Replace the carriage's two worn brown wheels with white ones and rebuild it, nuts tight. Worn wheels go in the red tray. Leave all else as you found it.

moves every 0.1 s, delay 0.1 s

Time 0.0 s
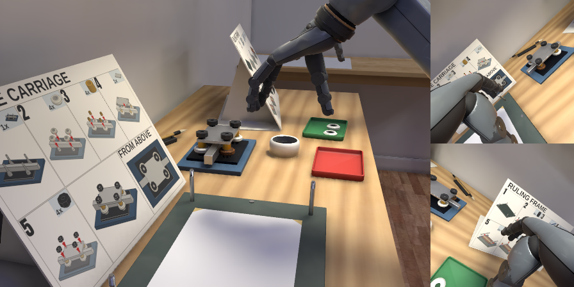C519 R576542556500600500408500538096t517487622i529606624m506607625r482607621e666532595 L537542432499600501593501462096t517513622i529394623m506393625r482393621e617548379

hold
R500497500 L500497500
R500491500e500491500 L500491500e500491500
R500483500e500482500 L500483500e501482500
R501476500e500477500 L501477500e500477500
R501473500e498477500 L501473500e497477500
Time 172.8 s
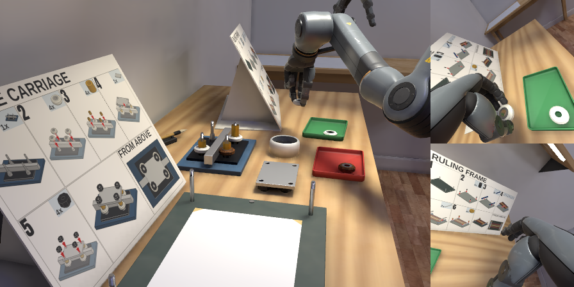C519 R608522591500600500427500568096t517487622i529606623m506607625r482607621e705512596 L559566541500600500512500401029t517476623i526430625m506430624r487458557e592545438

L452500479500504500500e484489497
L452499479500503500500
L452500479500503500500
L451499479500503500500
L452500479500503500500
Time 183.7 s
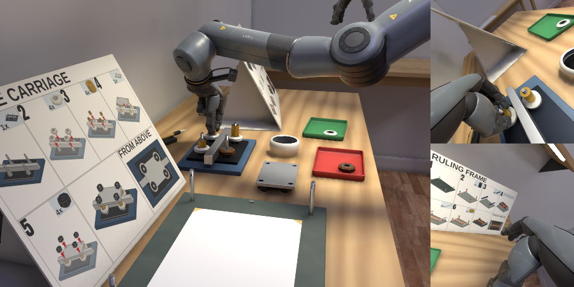C519 R608522591500600500427500568096t517487622i529606623m506607625r482607621e705512596 L503578517500600500476500403011t517468623i525440624m506440624r486458557e569525448

L500501499500500500500i500498500m500498500r500501501
Lt500501500i500498500m500498500
L500498500t500502500i500497500m500497500
L500485500t500506500i501493500m500494500r500500501
L501473497500501500500t500512500i501488500m500488500r500501505
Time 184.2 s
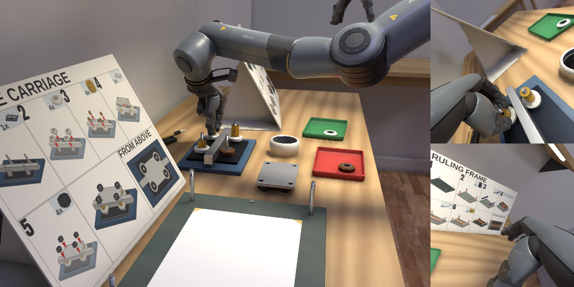C519 R608522591500600500427500568096t517487622i529606623m506607625r482607621e705512596 L503578517500600500476500403015t517469623i525438624m506437624r487458557e569525448

L507473481500505500500t500515500i501485500m500485500r500502506
L513480464500509500500r500501506
L515490454500511499500r500500505
L515498452500511499500
L513503460500509499500
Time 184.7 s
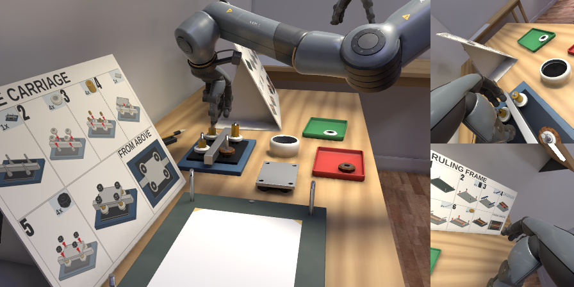C519 R608522591500600500427500568096t517487622i529606623m506607625r482607621e705512596 L507567504499600500465500406047t517485623i526421624m506421624r487460565e570525435

L509505471500507499500
L505503485
L502501496
hold
L500500500
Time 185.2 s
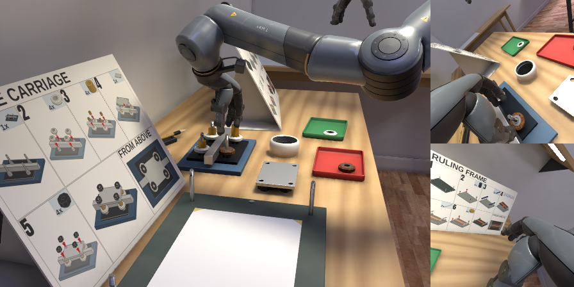C519 R608522591500600500427500568096t517487622i529606623m506607625r482607621e705512596 L511569491500600500456500410049t517486623i526421624m506420624r487460566e573525426

L500502500t500497500i500503500m500502500
L500515499t500498500i500501500m500501500
L500528499t501494500i500503500m500502500r500500499
L500530499t500498500m500503500r500500501
L500524499t500497500m500502500r500501500
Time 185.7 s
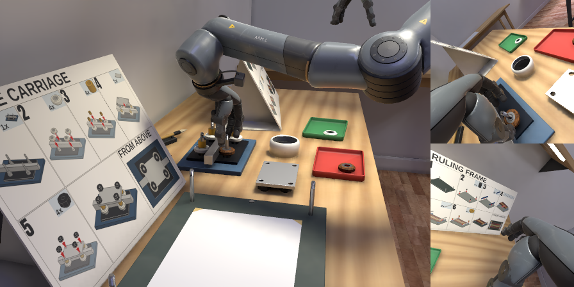C519 R608522591500600500427500568096t517487622i529606623m506607625r482607621e705512596 L511578490500600500456500410042t517481623i526423624m506423624r487460566e574527428

L500513499t500500501r500500501
L500504500t500499500i500501500
L500500500t500494500i500503500m500503500r500499498
Lt500501500i500501500m500501500r500500499
Lt500499500i500502500m500502500r500500501
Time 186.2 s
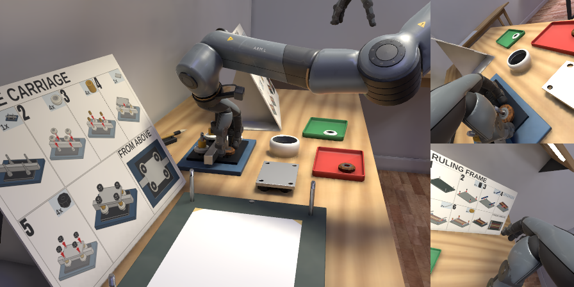C519 R608522591500600500427500568096t517487622i529606623m506607625r482607621e705512596 L511582490500600500456500410037t517478623i526426624m506425624r487459566e574528428

Lt500497500i500504500m500504500r500500501
Lt500496500r500500501
Lt500496500i500504500m500504500
Lt500499500i500499500m500499500
Lt500496499i500501500m500501500r500500499
Lt501492498i500503499m500502499r500500497
Li500504499m500503499
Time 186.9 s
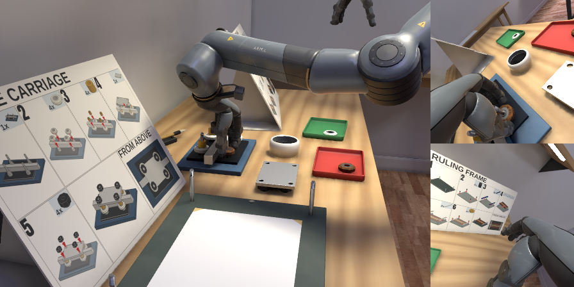C519 R608522591500600500427500568096t517487622i529606623m506607625r482607621e705512596 L511582490500600500456500410032t517477624i526428625m506428624r487460567e575528428

L500498500t501493499i500506499m500505499r500500497
L500491500r500500497
L500481500t500493499r500500497
L501471500t500491498r500500497
L504466500r500500497
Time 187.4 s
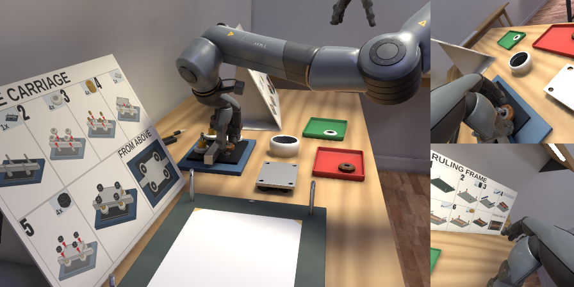C519 R608522591500600500427500568096t517487622i529606623m506607625r482607621e705512596 L511576490500600500456500410030t517476623i526430624m506430624r487460561e574526426

L521473497503497499500
L540485494506494498500r500499497
L551494491507493497500t501490498i500505499m500504499
L554499490507493497500t501489498i500506499m500505499
L554502491508492497500r500499499
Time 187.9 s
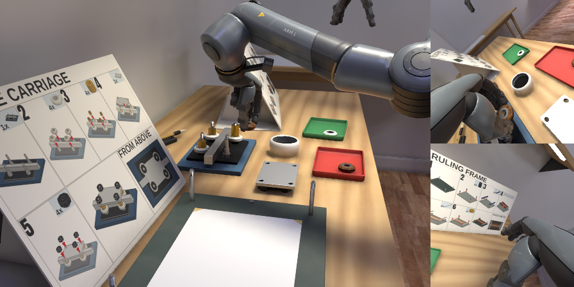C519 R608522591500600500427500568096t517487622i529606623m506607625r482607621e705512596 L529566487501600508464508407029t516475623i526429624m506430624r487459557e590532410

L554503492508492497500
L554504491507493497500e558511478
L553506491507493497500
L549512491507493497500
L542519492506494497500
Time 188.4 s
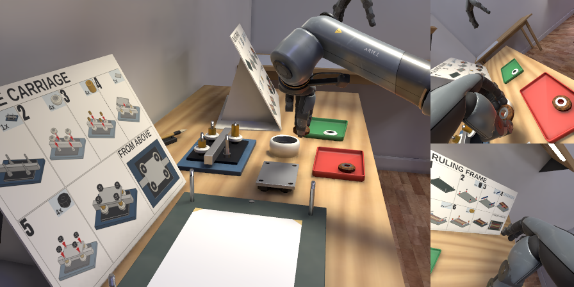C519 R608522591500600500427500568096t517487622i529606623m506607625r482607621e705512596 L558568482503598522479522405029t516475623i526429624m506430625r487458557e622537398

L529524495505495498500
L515524497504496498500
L506515499
hold
hold
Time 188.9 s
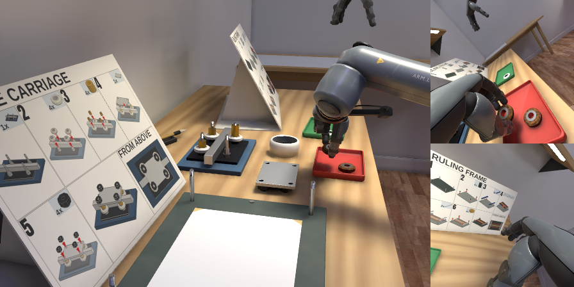C519 R608522591500600500427500568096t517487622i529606623m506607625r482607621e705512596 L568578480504596529487529405029t516475623i526429624m506430625r486458557e635537397

hold
L507501505
L515502511
L523502517
L528503520
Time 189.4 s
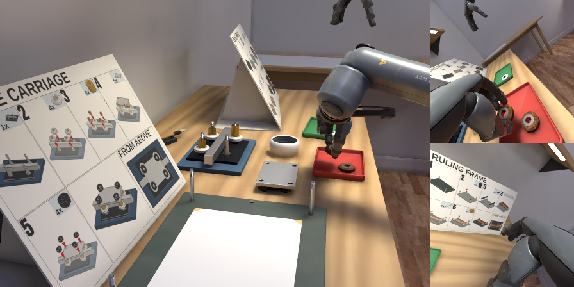C519 R608522591500600500427500568096t517487622i529606623m506607625r482607621e705512596 L573579484505596529487529405029t516475623i526429624m506430625r487458557e638537397

L528506520e518502505
L524509517
L514514510
L505517503
L500512500t502490498m500505498r500499500
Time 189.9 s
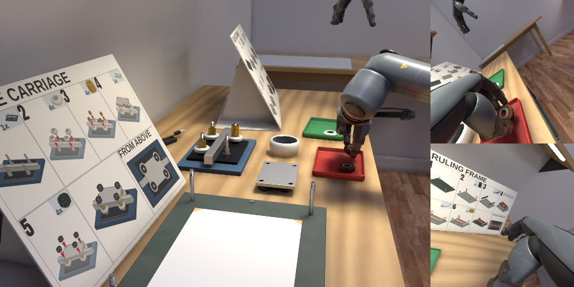C519 R608522591500600500427500568096t517487622i529606623m506607625r482607621e705512596 L584583492504596529487529405029t516475623i526429624m506430625r486458557e643538399

hold
hold
hold
Lt500495499i500503499m500502499
L500500500500499500500t499500500i500500501m500500501
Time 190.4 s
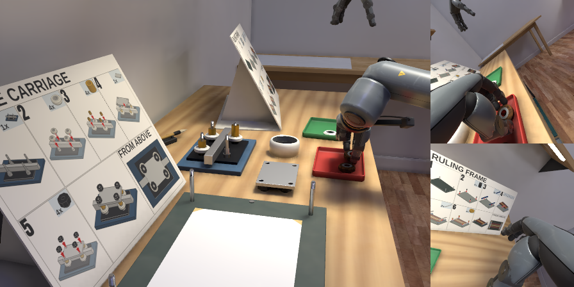C519 R608522591500600500427500568096t517487622i529606623m506607625r482607621e705512596 L584586492505596529487529405029t517476623i526429624m506430624r486457557e643538400

Lt500501500i500499500m500499500
L500500500500500500500t500502500i500498500m500498500
Lt500502500i500498499m500498499
L500499499t500503500i500497500m500497500
L500495499t500510500i501493500m500493500r500502504
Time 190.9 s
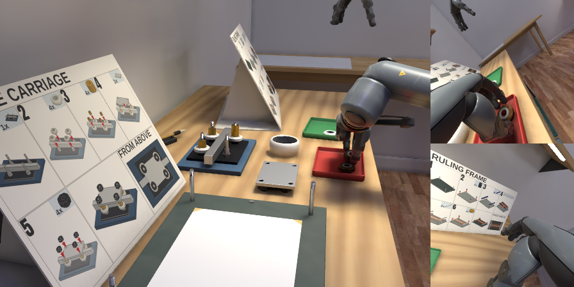C519 R608522591500600500427500568096t517487622i529606623m506607625r482607621e705512596 L584586492504596529487529405035t517478623i526426624m506427624r486457557e644538400

L500489502500501501500r500503506
L500480515497502501500t500506500r500502507
L499475529494504501500i500499500r500501506
L498481542492505502500
L498491550491505502500e458523533
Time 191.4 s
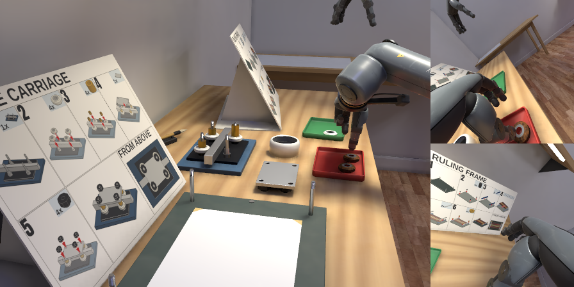C519 R608522591500600500427500568096t517487622i529606623m506607625r482607621e705512596 L584577500504597523483523404049t517486623i527420625m506421624r487460565e638540401

L498496553491504502500r500500501
L499498553491504502500
L499500551492505502500
L499501547493505502500
L499503538494504502500
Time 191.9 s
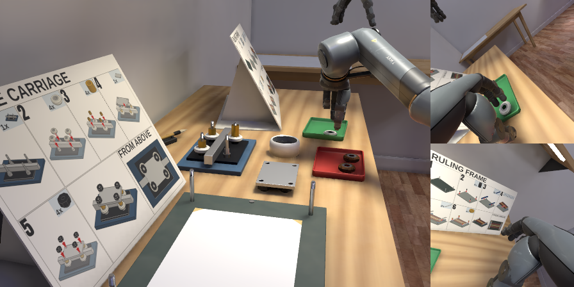C519 R608522591500600500427500568096t517487622i529606623m506607625r482607621e705512596 L583576530502600504473504404049t517486623i527420625m506421624r487460566e610551429

L499505528496502502500
L500503515498501501500
hold
hold
L500500499
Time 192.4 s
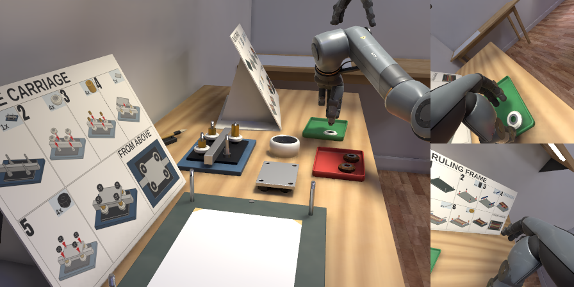C519 R608522591500600500427500568096t517487622i529606623m506607625r482607621e705512596 L583577538500600500471500404049t517486623i527420625m506421624r487460566e606551436

hold
hold
L502503508504500499500
L504506515508500498500
L506507516510500497500
L505509515510500497500e513504503
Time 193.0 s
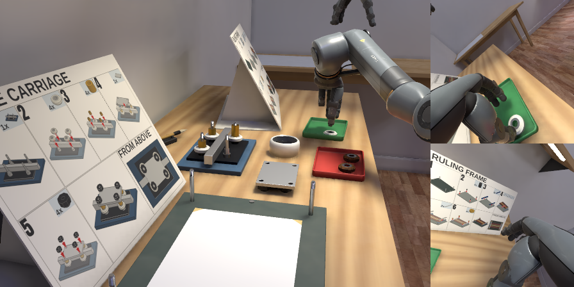C519 R608522591500600500427500568096t517487622i529606623m506607625r482607621e705512596 L584579541502600506471506405049t517486623i527421625m506421624r487460566e607552437

L503511509
L502512504502500500500
L502507506501500500500
L504503510
L505500513
